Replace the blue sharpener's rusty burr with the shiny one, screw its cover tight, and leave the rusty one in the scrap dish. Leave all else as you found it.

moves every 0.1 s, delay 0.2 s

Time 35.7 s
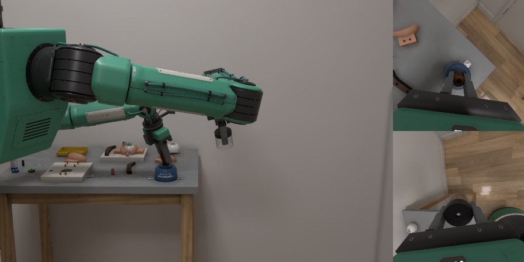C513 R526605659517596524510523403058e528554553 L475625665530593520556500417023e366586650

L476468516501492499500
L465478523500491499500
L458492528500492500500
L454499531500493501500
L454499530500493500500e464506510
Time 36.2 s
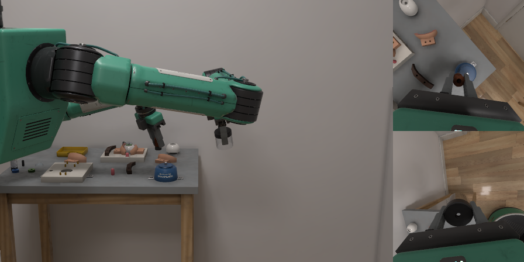C513 R526605659517596524510523403058e528554554 L463612673528593524566500425023e355583658

L454499530500492500500
L454499530500492500500
L455499530500493500500
L454499530500493500500
L454499531500492500500
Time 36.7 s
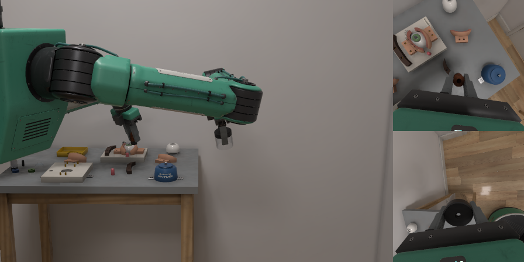C513 R526605659517596524510523403058e528554553 L442612688524593527574500433023e338584662

L454498531500492500500
L454499531500492500500
L454499530500493501500
L454499530500493501500e471498499
L454499530500493500500
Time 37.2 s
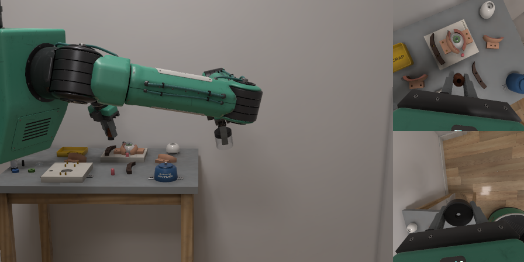C513 R526605659517596524510523403058e528554553 L417612704521593530583499444023e318583664

L454499530500492500500
L454498530501492500500
L455499530501492500500
L455500530500493500500
L459503529500493500500
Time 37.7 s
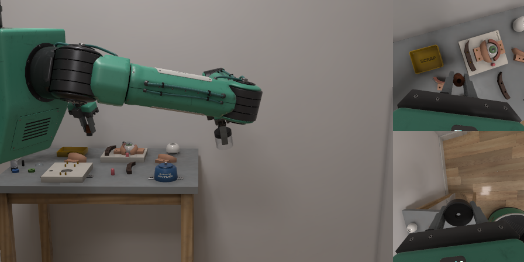C513 R526605659517596524510523403058e528554553 L393612721516593532590500456023e302581663

L464508527500494500500
L474513521501495500500
L484517515501496500500
L491520511
L494522510500498500500
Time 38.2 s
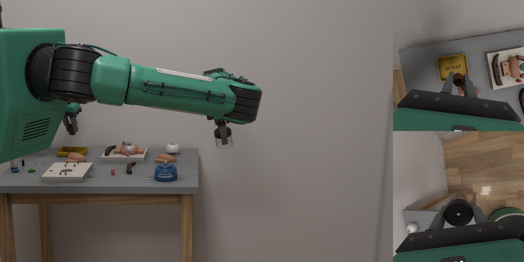C513 R526604659517596524510523403058e528554553 L372617736512593534595500468023e292579661

L496522509
L497520507500499500500
L498511504
hold
hold
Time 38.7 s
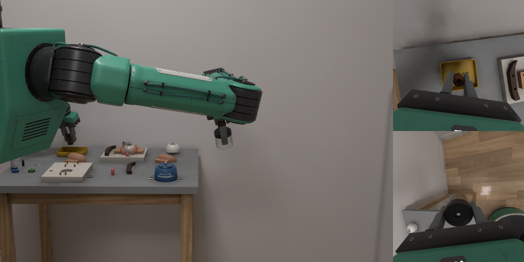C513 R526605659517596524510523403058e528554553 L370629742511593534596500471023e294582661

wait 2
L500499499
hold
L501499498
hold
L500499499
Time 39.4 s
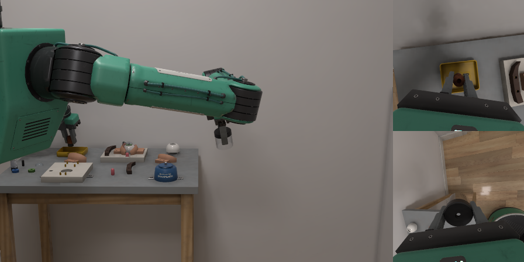C513 R526605659517596524510523403058e528554553 L370629742511593534596500471023e294582661

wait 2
L501506500
L503513502
L503515502
L502511501
L500508499
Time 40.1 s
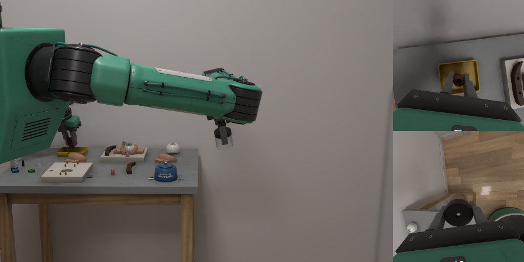C513 R526604659517596524510523403058e528554553 L371633742511593534596500471023e296584660

L500506499501500500519
hold
hold
L499499500
hold
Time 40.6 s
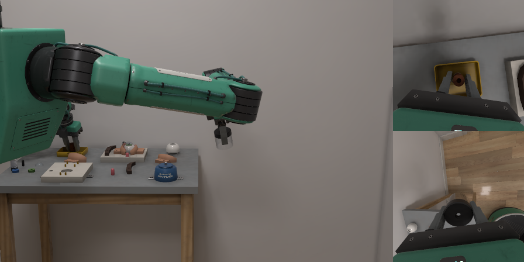C513 R526604659517596524510523403058e528554553 L372637743510593535596500470042e297585660

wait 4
L499499499
hold
hold
L499487499
L499476499500500500513
L498467497
